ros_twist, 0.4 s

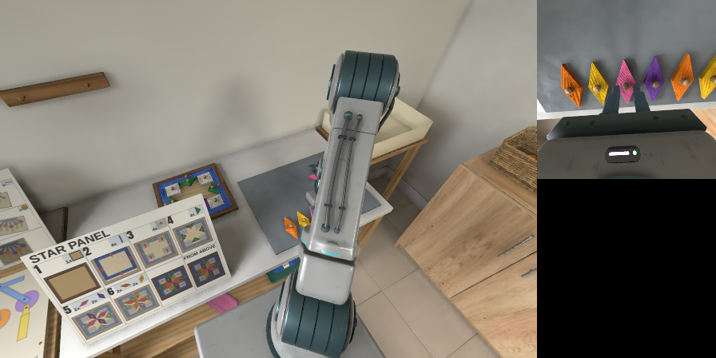R 375 -265 47, 1 0 -100, 2 -100 0, 23. Base. Camera -6 117 798, 60 -28 -75, -43 -90 0

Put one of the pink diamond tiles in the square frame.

twist: {linear: {x: -0.002, y: 0.001, z: -0.032}, angular: {x: 0.00, y: 0.00, z: -0.01}}
gripper: {position: 0.023}
cmd_vel: {linear: {x: 0.000, y: 0.000}, angular: {z: 0.000}}
